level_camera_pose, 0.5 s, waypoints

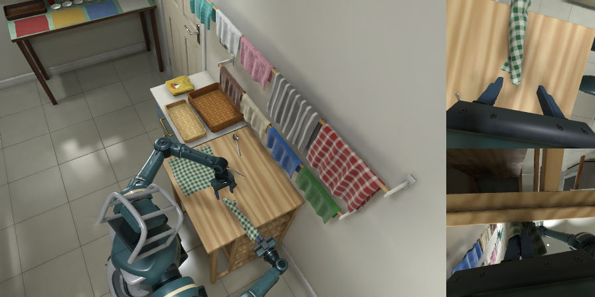R 202 1487 565, -56 0 83, -81 20 -55, 5. L 55 1416 735, 13 97 -22, -88 1 -48, 70. Base. Camera 1510, 3 81 59, 100 -3 0
R550872391444500583419520445005 L514854434513597478412501452070 B500500500

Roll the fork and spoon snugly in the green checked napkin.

R551872391444500583417490445005
